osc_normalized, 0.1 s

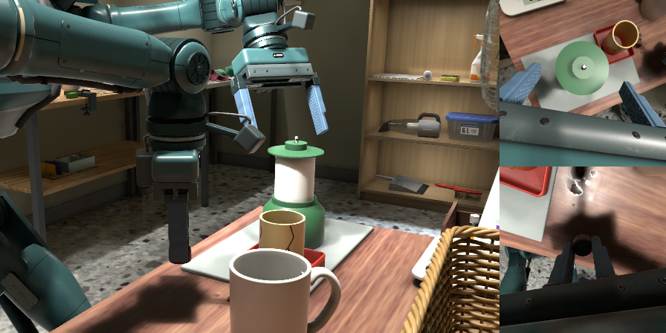R 419 -189 68, 1 0 -100, 27 -96 0, 25. L 514 29 176, 32 -37 -87, -76 -64 -1, 109. Camera 618 -770 318, -19 95 -24, 98 20 2

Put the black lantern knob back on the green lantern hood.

[0.022, 0.038, 0.101, 0.001, -0.002, 0.014, 0.66, -0.076, 0.085, 0.023, 0.000, 0.000, 0.000, -0.99]
